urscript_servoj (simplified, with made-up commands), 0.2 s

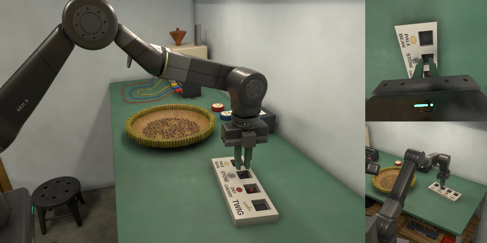R joints 11 60 48 0 72 -79, 710 -195 54, 0 0 -100, 93 -37 0, 14. Torso joints 417. Camera 295 -656 467, 42 81 -42, 88 -48 -5
servoj([0.1948, 1.0403, 0.8454, -0.0008, 1.2496, -1.3821])
rq_move(223)
set_torso([0.417])

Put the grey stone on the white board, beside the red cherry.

servoj([0.1936, 1.0499, 0.8240, -0.0005, 1.2591, -1.3813])
